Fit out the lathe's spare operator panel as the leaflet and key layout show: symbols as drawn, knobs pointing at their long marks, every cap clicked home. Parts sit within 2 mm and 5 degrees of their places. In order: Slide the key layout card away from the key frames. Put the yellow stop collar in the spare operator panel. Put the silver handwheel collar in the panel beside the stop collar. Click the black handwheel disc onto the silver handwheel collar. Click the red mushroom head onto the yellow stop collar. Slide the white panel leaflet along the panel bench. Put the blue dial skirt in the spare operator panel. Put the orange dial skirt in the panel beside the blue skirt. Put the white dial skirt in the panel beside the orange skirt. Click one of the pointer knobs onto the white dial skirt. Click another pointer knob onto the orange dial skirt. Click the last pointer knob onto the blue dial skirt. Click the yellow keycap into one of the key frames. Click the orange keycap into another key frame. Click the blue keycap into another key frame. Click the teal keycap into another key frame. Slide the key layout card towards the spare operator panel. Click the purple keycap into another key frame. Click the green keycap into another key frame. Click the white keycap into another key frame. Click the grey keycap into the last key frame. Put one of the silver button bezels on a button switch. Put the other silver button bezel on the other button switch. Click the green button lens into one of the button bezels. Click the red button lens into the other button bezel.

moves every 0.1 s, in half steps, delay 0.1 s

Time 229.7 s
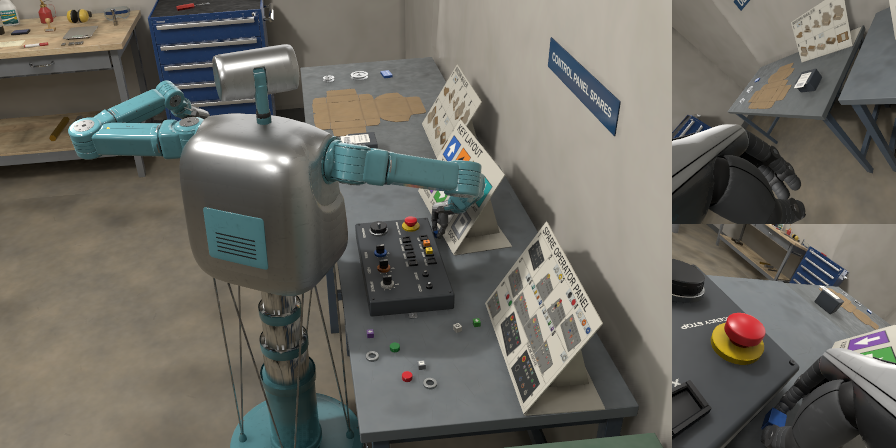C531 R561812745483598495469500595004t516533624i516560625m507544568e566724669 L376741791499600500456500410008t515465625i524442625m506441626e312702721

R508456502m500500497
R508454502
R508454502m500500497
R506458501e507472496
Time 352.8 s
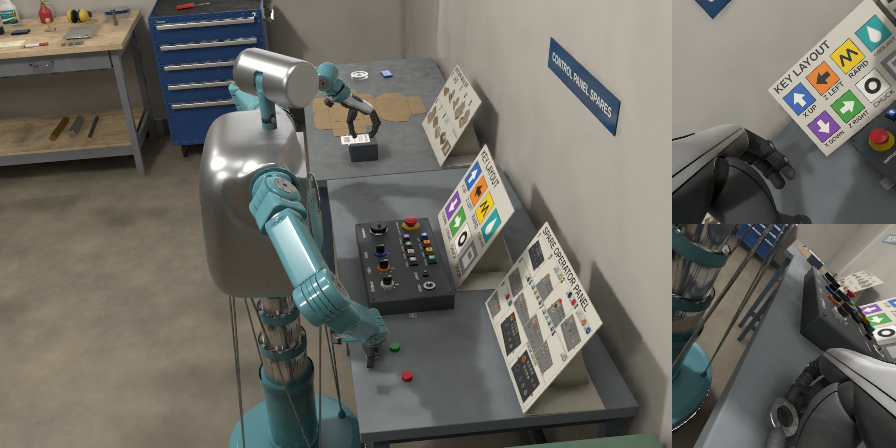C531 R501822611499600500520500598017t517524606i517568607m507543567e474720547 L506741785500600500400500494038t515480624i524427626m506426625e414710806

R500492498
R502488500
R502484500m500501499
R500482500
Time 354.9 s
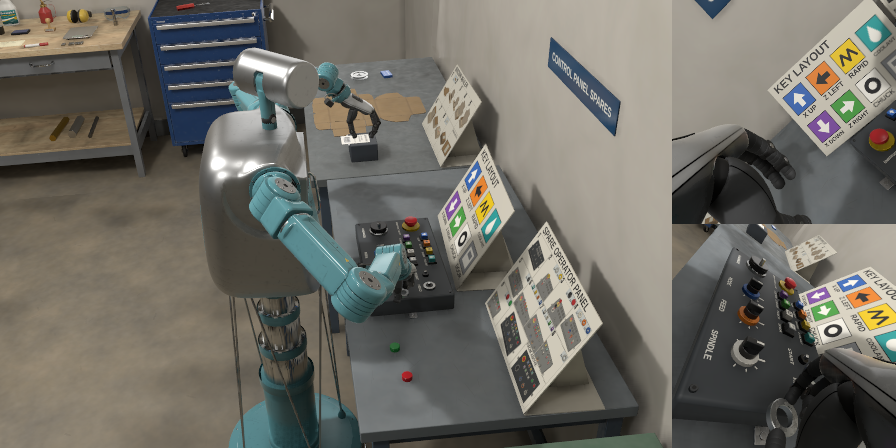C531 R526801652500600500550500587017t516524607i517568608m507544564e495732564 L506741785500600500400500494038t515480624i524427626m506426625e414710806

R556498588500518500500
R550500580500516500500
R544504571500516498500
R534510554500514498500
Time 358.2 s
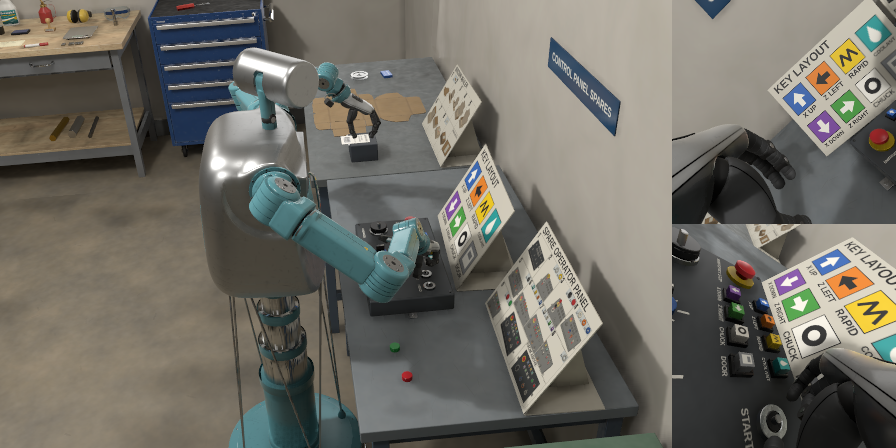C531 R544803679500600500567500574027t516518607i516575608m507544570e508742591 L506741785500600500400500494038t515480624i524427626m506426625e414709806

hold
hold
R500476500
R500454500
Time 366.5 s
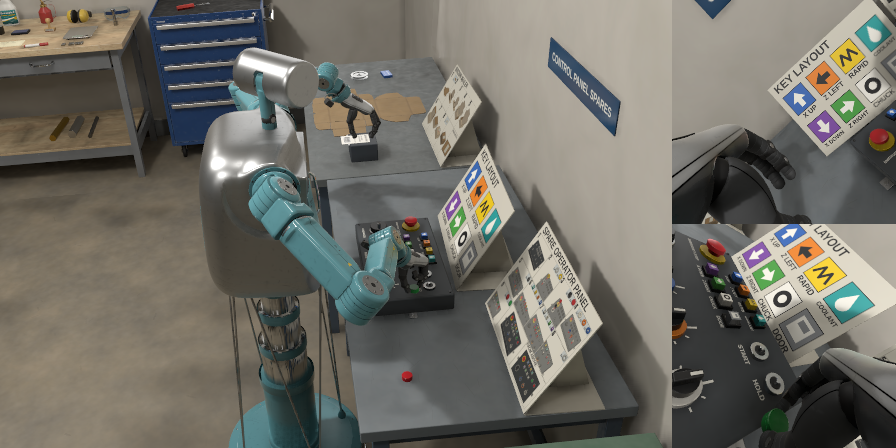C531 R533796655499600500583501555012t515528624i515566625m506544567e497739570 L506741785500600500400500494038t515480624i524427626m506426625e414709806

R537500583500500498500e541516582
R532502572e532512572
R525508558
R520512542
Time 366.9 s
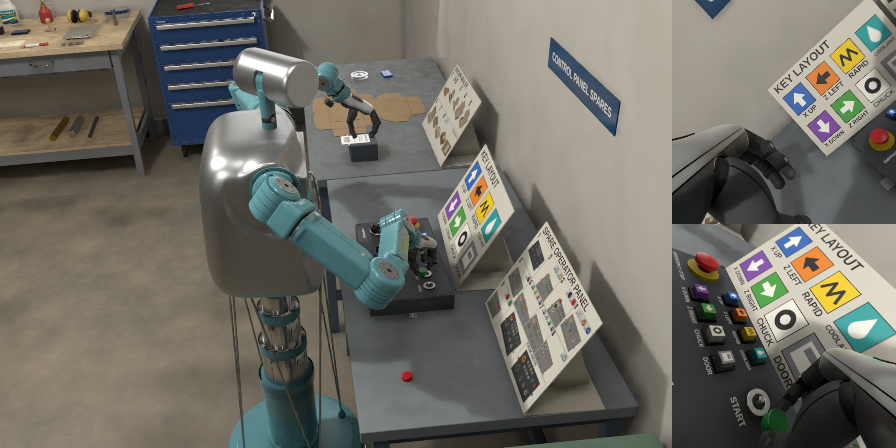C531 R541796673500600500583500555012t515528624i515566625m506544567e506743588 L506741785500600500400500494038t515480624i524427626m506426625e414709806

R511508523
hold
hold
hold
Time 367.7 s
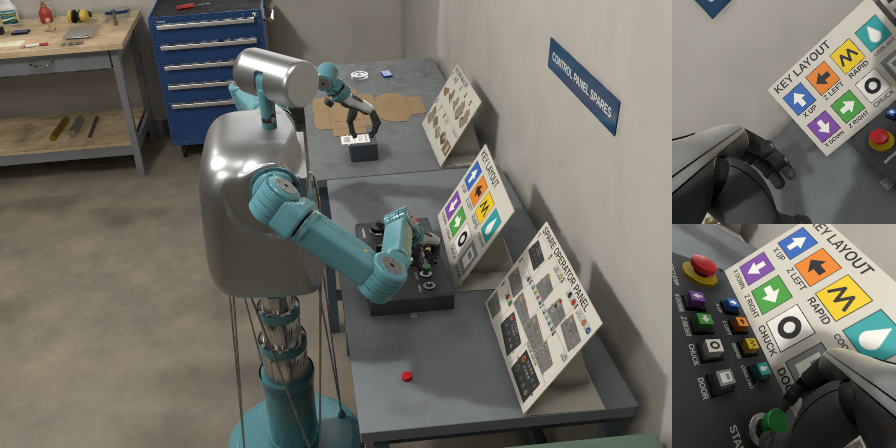C531 R544798679500600500583500555012t515528624i515566625m506544567e508745594 L506741785500600500400500494038t515480624i524427626m506426625e414709806

R500510500
R500508500
R500506500
R500504500
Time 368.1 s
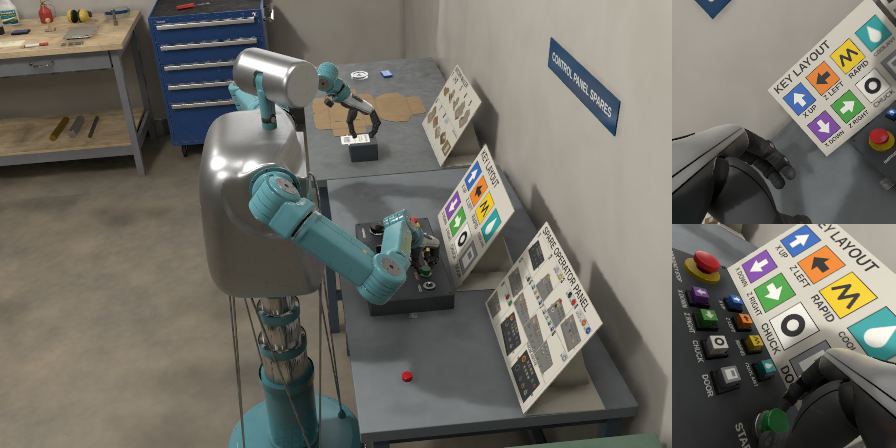C531 R544800679500600500583500555012t515528624i515566625m506544567e507746594 L506741785500600500400500494038t515480624i524427626m506426625e414709806

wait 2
Rt500503499
Rt500501500i500499500
Rt500499500i500501500
R500498498t500499500i500501500
R500492498t500498500i500502500
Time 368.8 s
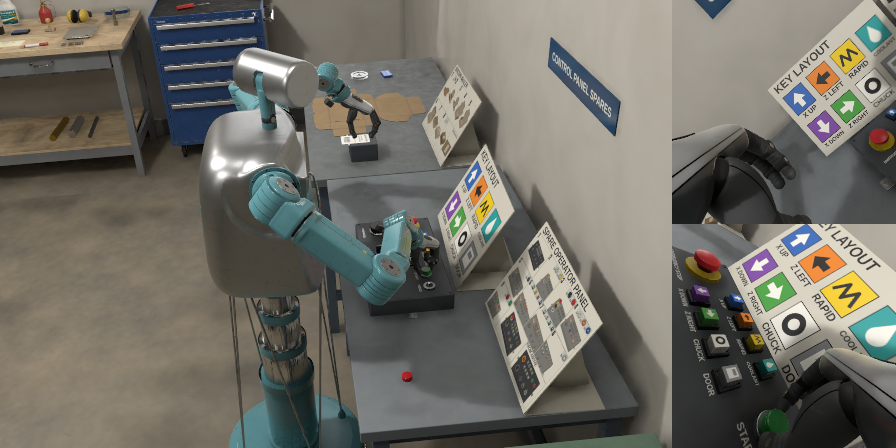C531 R543801679500600500583500555014t515527624i515567625m506544567e507746594 L506741785500600500400500494038t515480624i524427626m506426625e414709806

R502484499t500497500i500503500
R502480499t500497500i500503500
R500480500i500503500m500500502
R498486500m500501504
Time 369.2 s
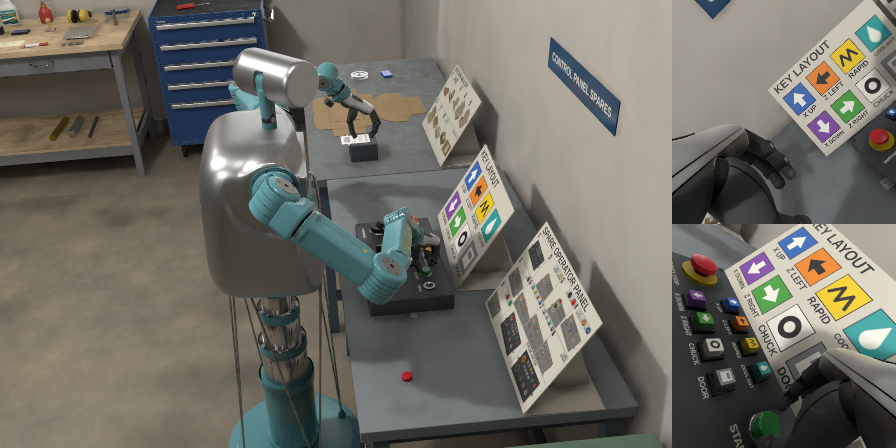C531 R544798679500600500584500555018t515524624i515570625m506544567e507745593 L506741785500600500400500494038t515480624i524427626m506426625e414709806

R500494500t500499500m500500506
Rm500500502
Rm500500502
Rm500500502
Rt500504501i500494500m500500503
hold
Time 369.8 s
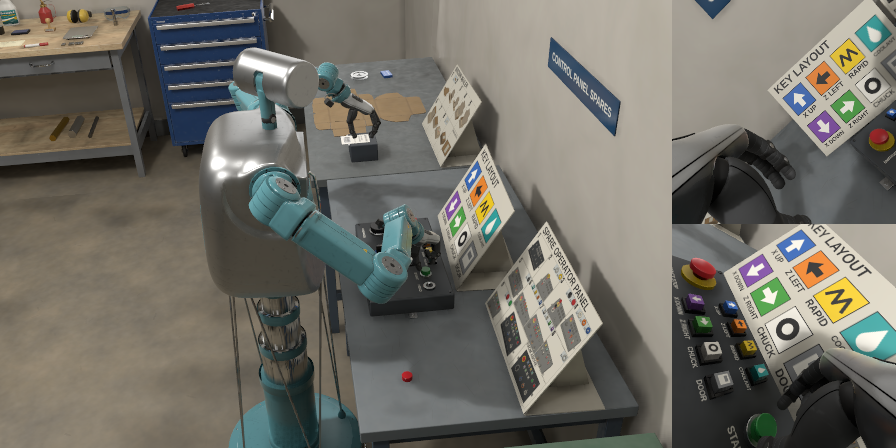C531 R544796679500600500583500555020t515523624i515571626m506544572e508744593 L506741785500600500400500494038t515480624i524427626m506426625e414709806

R500500502t500505500i500494500
Rt500506500i500494500
Rt500506500i500494500
Rt500505500i501494500
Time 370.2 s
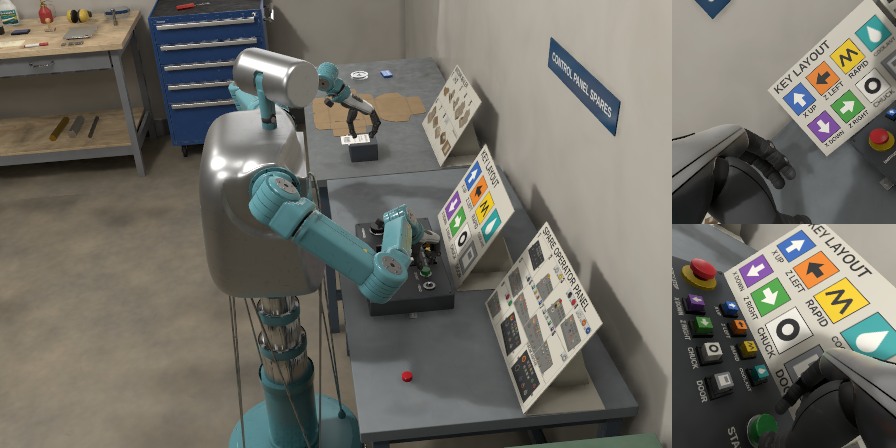C531 R544796679500600500583500555011t515528625i515564626m506544574e508744593 L506741785500600500400500494038t515480624i524427626m506426625e414709806

R500502500t500505500i501494500
R500506500t500505500i501494500
R500510500t500506500i501494500
R500514500t500506499i501494499
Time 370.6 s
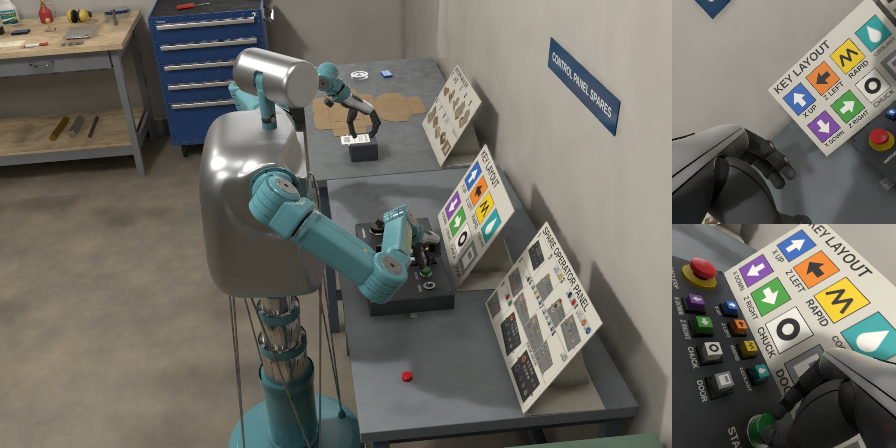C531 R544797679500600500583500555001t515535625i516557626m506544574e508744593 L506741785500600500400500494038t515480624i524427626m506426625e414709806

R500514500t500506499i500495499
R500518500t500505498i500495498
R500520498t502515494i503486494m500500497
Rt504525489i505477488
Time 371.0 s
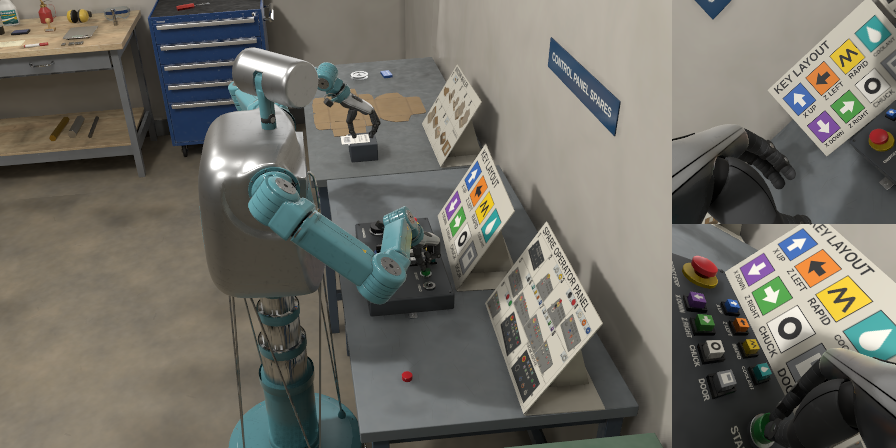C531 R544798679500600501583499555000t514538625i517551625m506544574e507745594 L505741785500600500400500494038t515480624i524427626m506426625e414709806

Rt504528487i504475486m500500497
Ri503477487m500500497
R505520497498502500500m500500497
Ri504478488m500500497
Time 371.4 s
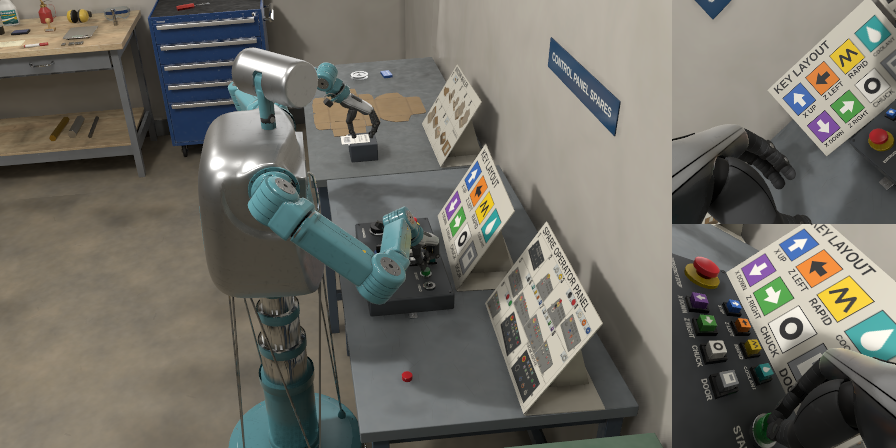C531 R543798680500600501583500555000t513540624i518547624m506544571e507745594 L505741785500600500400500494038t515480624i524427626m506426625e414709806

Rm500500497
R505516495t506527488i504479488
R505500495498500500500t505517493i502489494m500500501
R503480488498496500500t503497499i499510500m500499505e507482487
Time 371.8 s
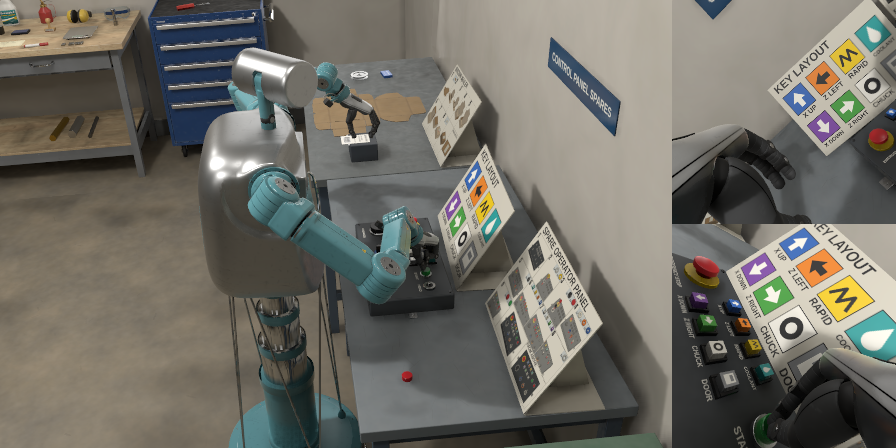C531 R543798680500600500584500555000t512540624i518547624m506544567e507745594 L505741785500600500400500494038t515480624i524427626m506426625e414709806

R497464472500492498500t503483501i498523502m500500507e505472464
R487458452502488499500t502482502i498522502
R480464425500484500500t501486501
R478470406500482500500i499505500
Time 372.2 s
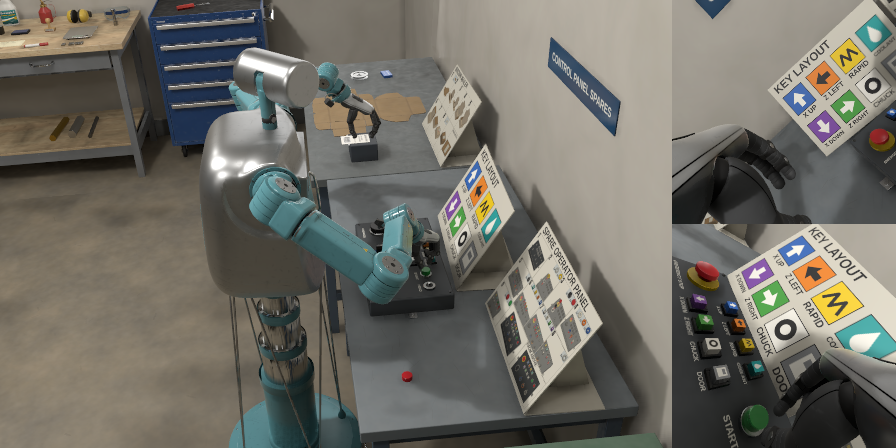C531 R542792674500600500581500559012t515528624i516566626m506544573e508741587 L506741785500600500400500494038t515480624i524427626m506426625e414710806

R474480397500482500500
R473488394500482502500
R471494392500484502500
R473500392500486502500e430444415
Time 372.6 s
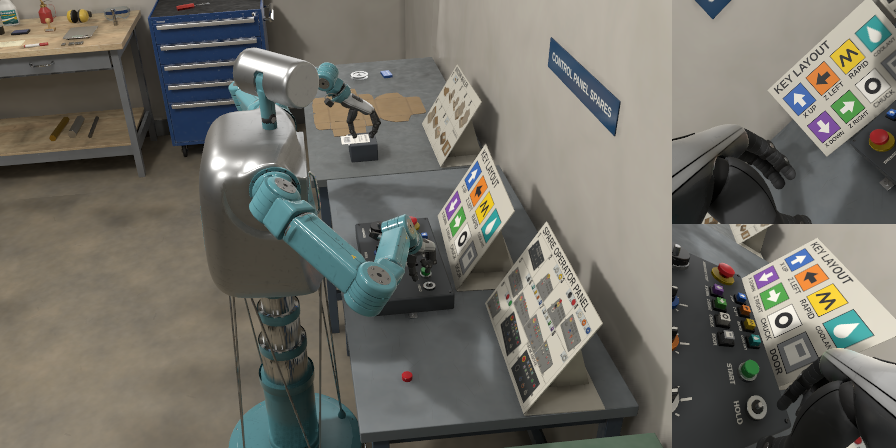C531 R537788653501600500572500569020t515522624i515571626m506544574e498732567 L506741785500600500400500494038t515480624i524427626m506426625e414710806

R473508392500486502500e430442427
R473512392500486500500
R473518394500486500500
R474524397500486502500
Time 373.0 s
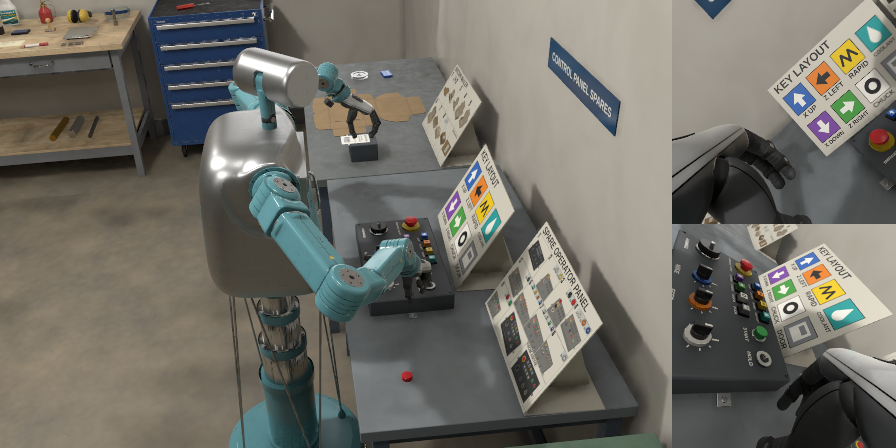C531 R532789631501600500565500576020t515522624i515571626m507544574e483721551 L506741785500600500400500494038t515480624i524427626m506426625e414709806

R476532399500486502500
R477536402500486500500
R477542410500486500500
R479544419500486500500
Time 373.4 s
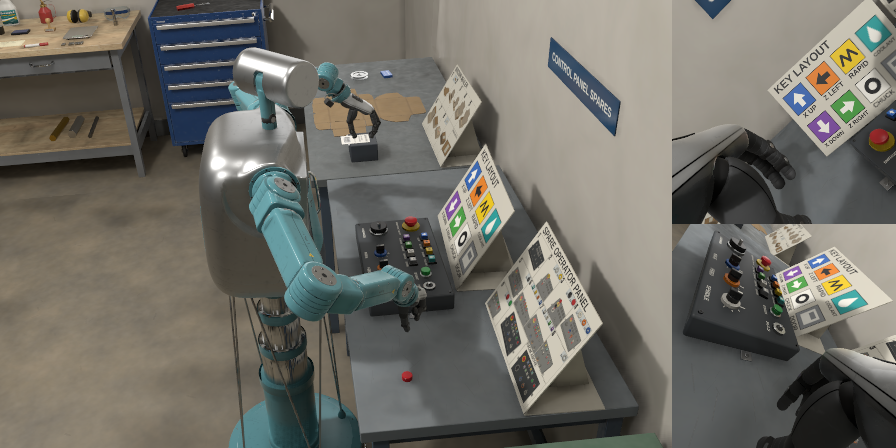C531 R526795610500600500557500582020t515522624i515571626m507544574e469713543 L506741785500600500400500494038t515480624i524427626m506426625e414709806

R482546430500488500500
R484546438498488500500
R489542452498488500500
R492536467500490500500
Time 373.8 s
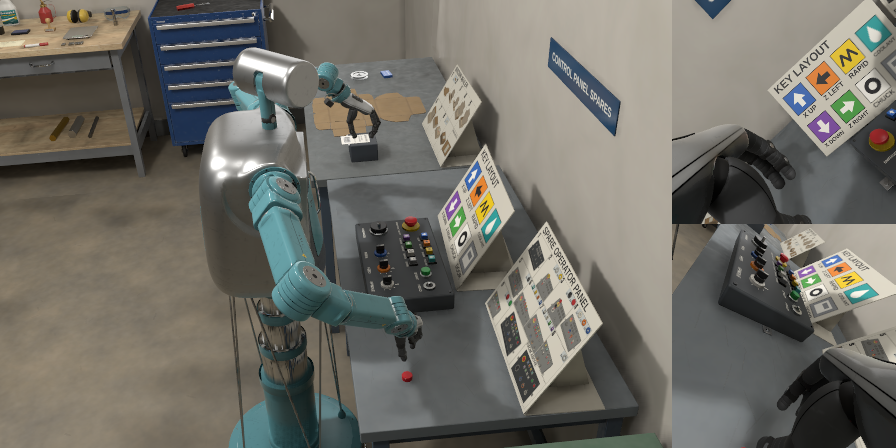C531 R523804594500600500550500587020t515522624i515571626m507544574e465712542 L506741785500600500400500494038t515480624i524427626m506426625e414709806

R496522484500494500500
hold
R500500500
R500500500
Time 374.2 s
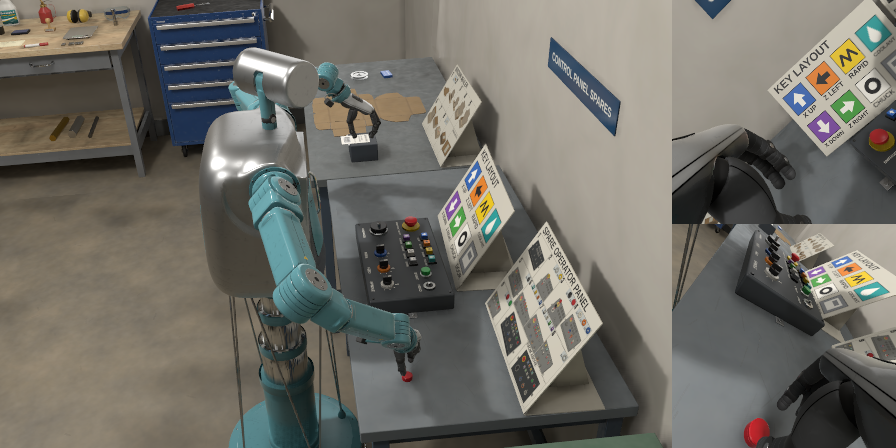C531 R521809590501600500546500589020t515522624i515571626m507544574e465714542 L506741785500600500400500494038t515480624i524427626m506426625e414709806

hold
R500506500500498500500
R500518500500498502500
R500528500500498502500
R500534500
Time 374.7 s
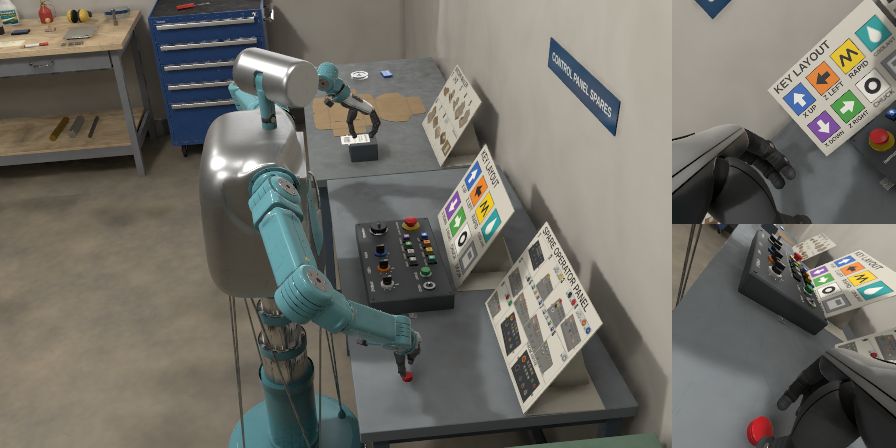C531 R521811590500600500545500589020t515522624i515571626m507544574e466715543 L506741785500600500400500494038t515480624i524427626m506426625e414709806

R500532500
R498526500
R500516498
hold
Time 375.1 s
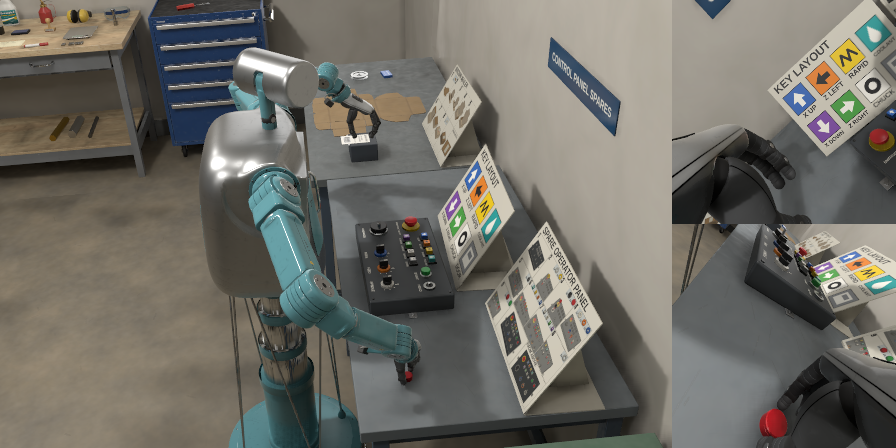C531 R521817590500600500544500590020t515522624i515570625m507544574e468719544 L506741785500600500400500494038t515480624i524427626m506426625e414709806

R499506498i500501500
hold
Ri500502500
Rt500502500i500498500
R499502498t500504500i500496500
hold
R499500498t500504500i500495500
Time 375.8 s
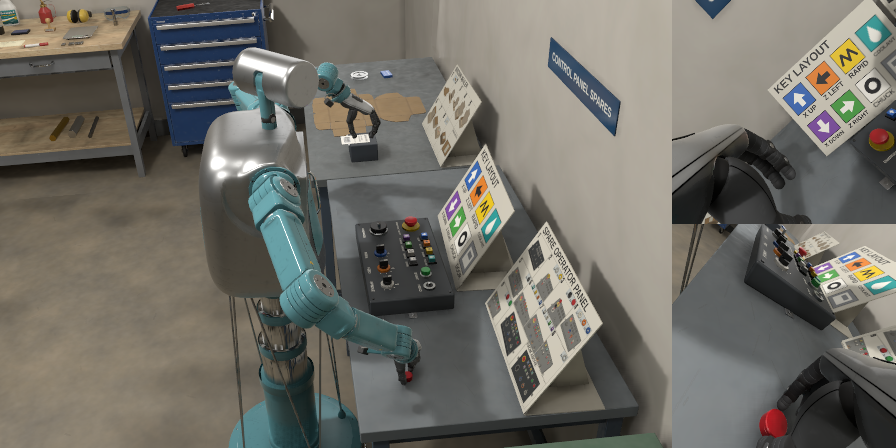C531 R521817590500600500544500590018t516524624i515570625m506544574e468719544 L506741785500600500400500494038t515480624i524427626m506426625e414709806

Rt500503500i500495500
Rt500503500i500495500
Rt499500500i500498500
Rt500504499i501495498m500499498
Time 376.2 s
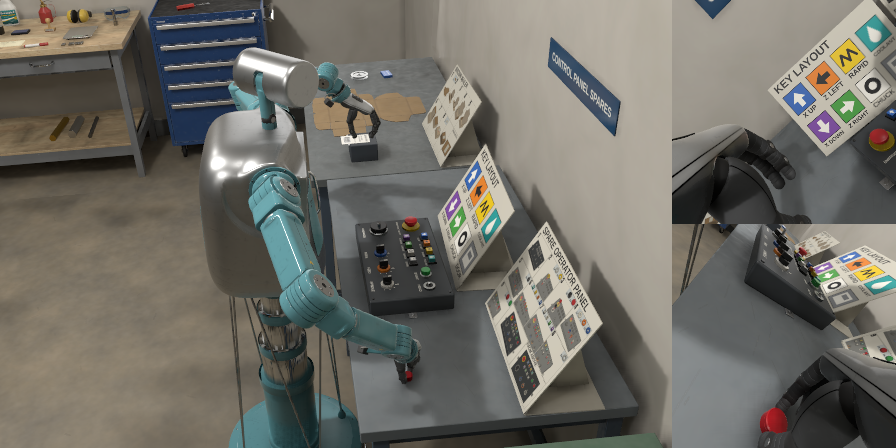C531 R521817590500600500544500590013t516527624i515566626m507544574e468719544 L506741785500600500400500494038t515480624i524427626m506426625e414709806

R500502500m500500497
Rt501506499i501494499m500500497
Rm500500497
R500496500m500500497
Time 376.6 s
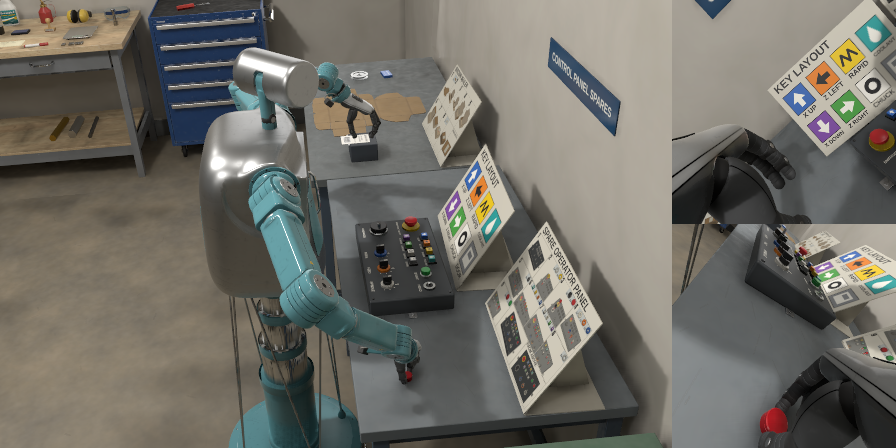C531 R521817590500600500544500590012t515527624i516565625m507544571e468719544 L506741785500600500400500494038t515480624i524427626m506426625e414709806

R500494500m500500497
R500490500
R500486500
R500482500
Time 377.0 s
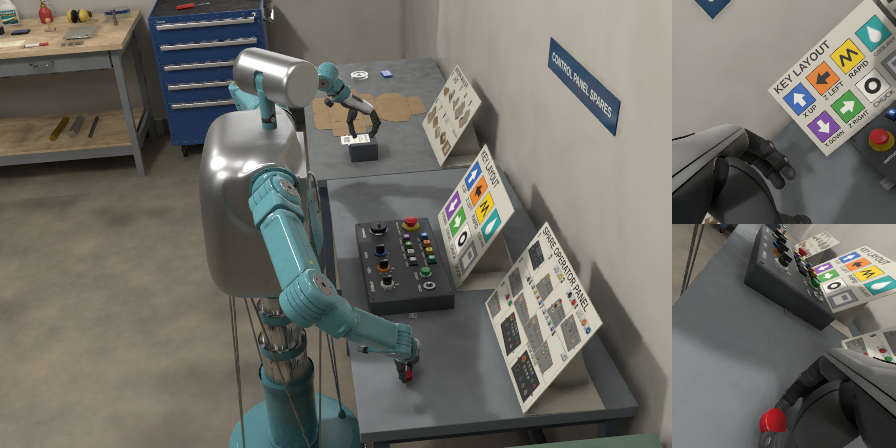C531 R521816590500600500544500590012t515527624i516565626m507544568e468718544 L506741785500600500400500494038t515480624i524427626m506426625e414709806

R502482500
hold
R500496500m500500499
hold
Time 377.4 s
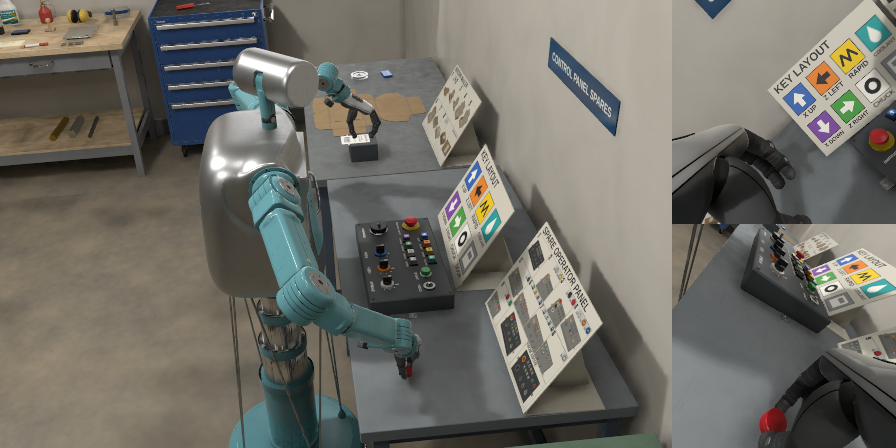C531 R521813590500600500544500590012t515527624i516565626m507544568e467716543 L506741785500600500400500494038t515480624i524427626m506426625e414709806

hold
hold
R503484513
R510468527
R517458549
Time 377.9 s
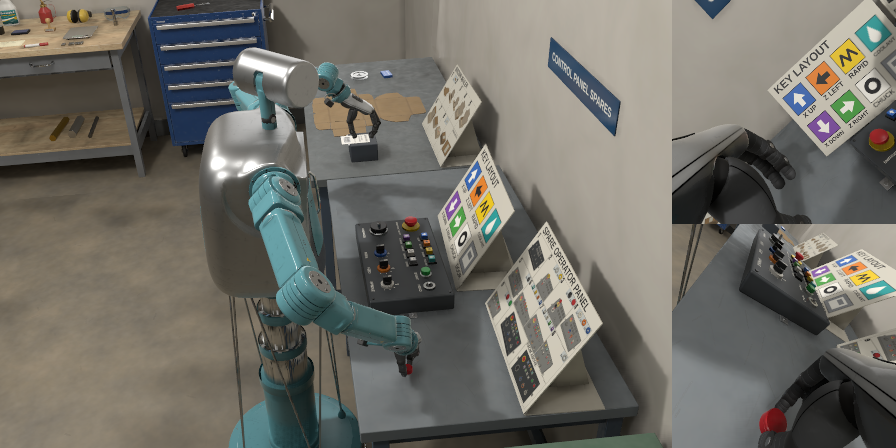C531 R522810591500600500544500590012t515527624i516565626m507544567e467716543 L506741785500600500400500494038t515480624i524427626m506426625e414709806

R520458567
R527460583e536502511
R529464592
R531468598
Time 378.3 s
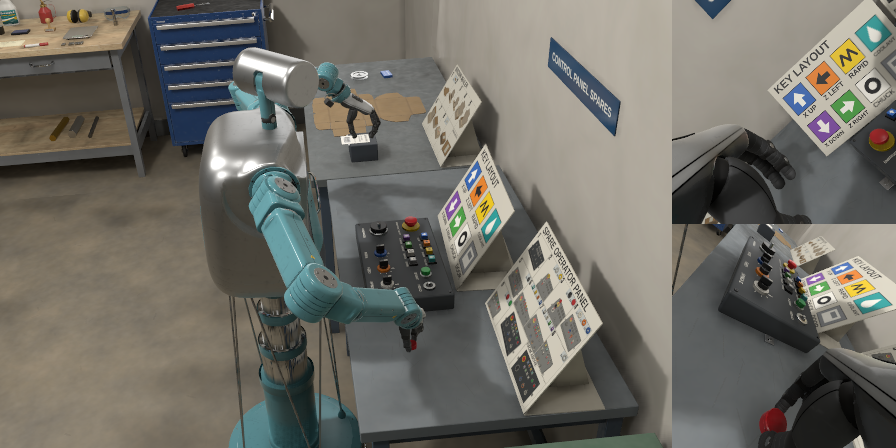C531 R527802606500600500544500590012t515527624i516565626m507544567e471715544 L506741785500600500400500494038t515480624i524427626m506426625e414709806

R531476600
R533480601
R531484600
R532488603
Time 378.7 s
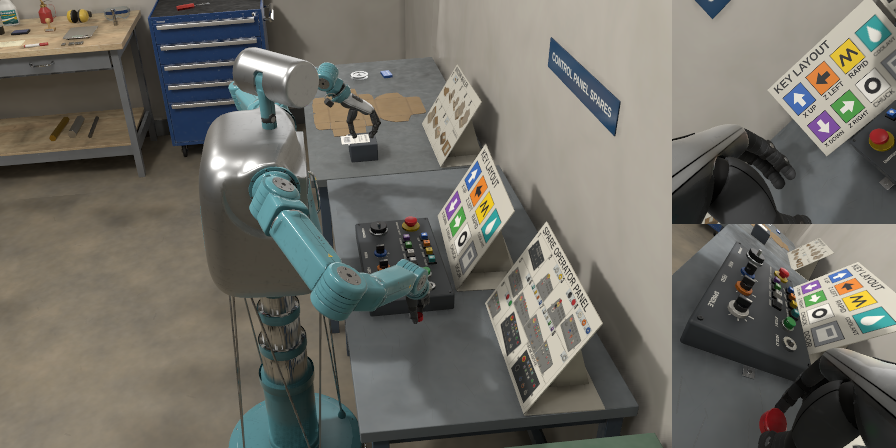C531 R533797627500600500544501590012t515527624i516565626m507544567e483720550 L506741785500600500400500494038t515480624i524427626m506426625e414709806

R532492603
R531496600e567526564
R530498596500502498500e562522567
R528502587
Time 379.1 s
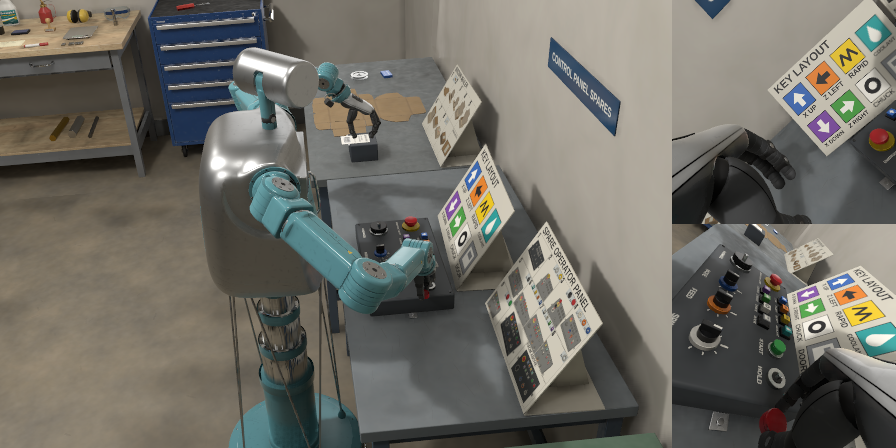C531 R539796648499600500544501590012t515527624i516565626m507544567e497726563 L506741785500600500400500494038t515480624i524427626m506426625e414709806

R524504576
R518508560
R512510544
R506508524
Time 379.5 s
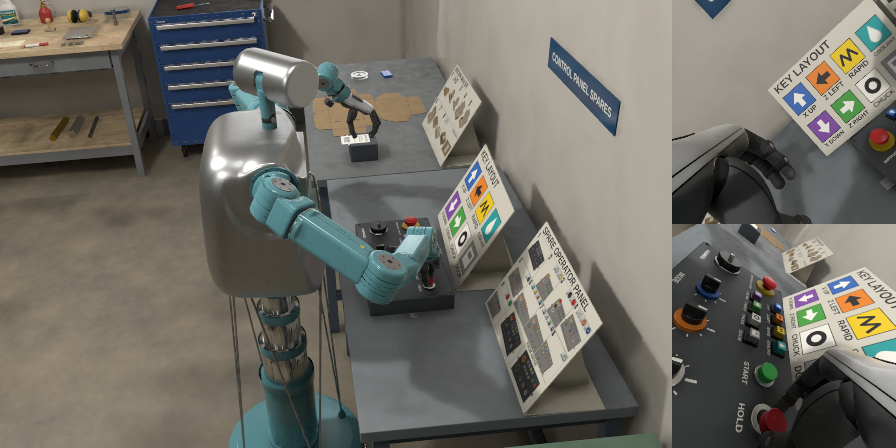C531 R544797663500600500545500589012t516527624i516565626m507544567e506731575 L506741785500600500400500494038t515480624i524427626m506426625e414709806

hold
hold
hold
R500502500
R502506500
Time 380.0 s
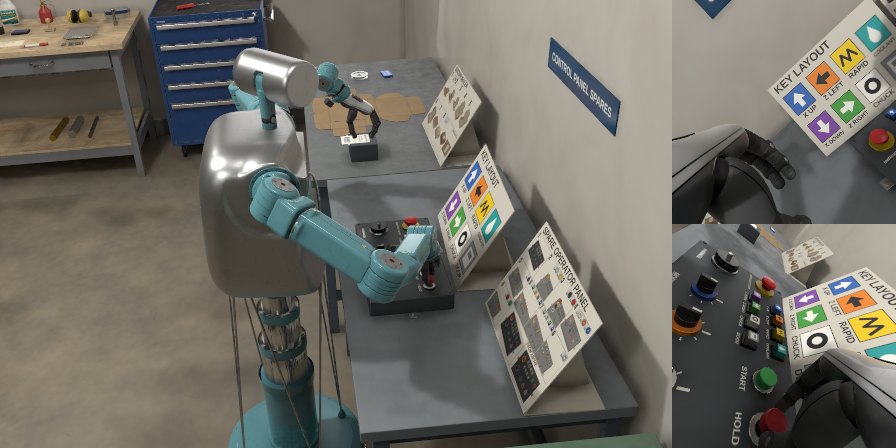C531 R545798665500600500545500589012t516527624i516565626m507544567e508732578 L506741785500600500400500494038t515480624i524427626m506426625e414709806

R500508498
R500510498
R500510500
R500510502t502506499i500495499
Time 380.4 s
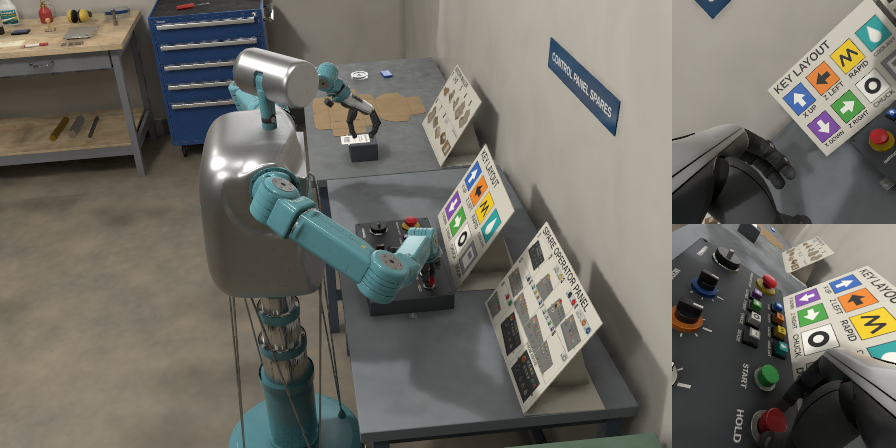C531 R545799664500600500545500589012t516527624i516565626m507544567e507733578 L506741785500600500400500494038t515480624i524427626m506426625e414709806

R500508500
hold
R500502500
hold
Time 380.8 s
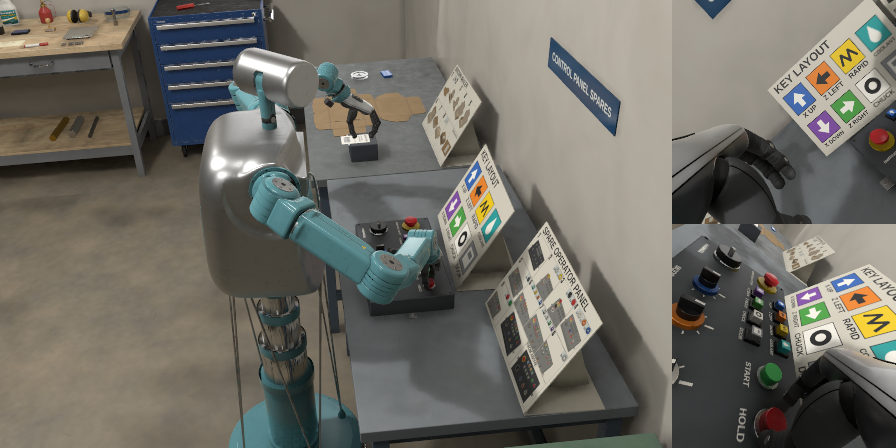C531 R545801665500600500545500589012t517528624i515565626m507544567e507733579 L506741785500600500400500494038t515480624i524427626m506426625e414709806

hold
R500500500t500504499i501496499
R500498500t500501500i500499500
Rt500499500i500501500
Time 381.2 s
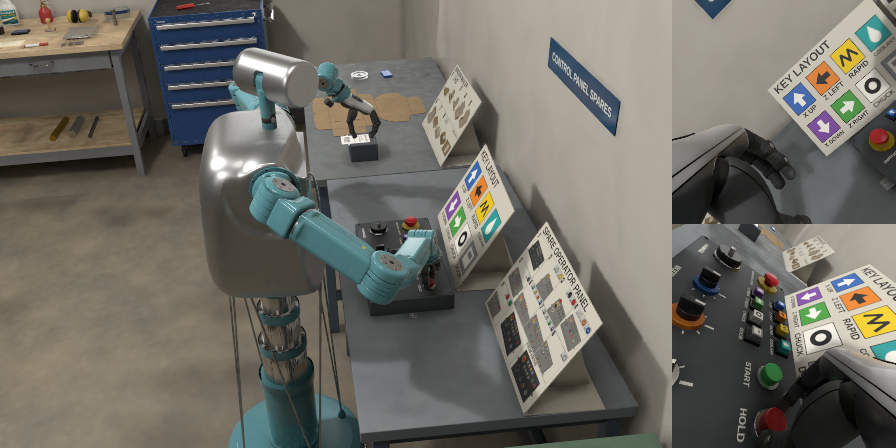C531 R545801665500600500545500589012t517527624i515565626m507544567e507733579 L506741785500600500400500494038t515480624i524427626m506426625e414709806

R500498500t500499500i500501500
R500492500t500498500i500502500
R498486500502500500500t500498500i500503500
R498480500t500495500i500506500m500500501
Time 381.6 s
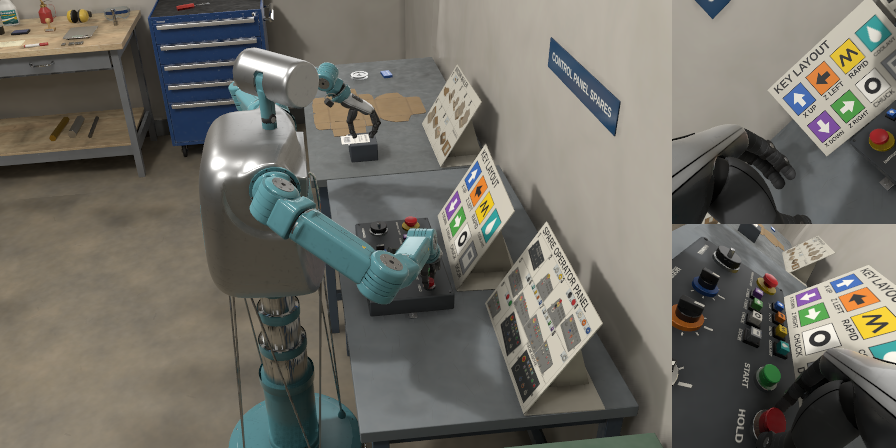C531 R545799665500600500545500589015t517525625i515567626m507544567e507733579 L506741785500600500400500494038t515480624i524427626m506426625e414709806

R500480498t499497500i500504500m500499503
R500486498m500500506
R500494500t499500500
Rt499500500m499500504
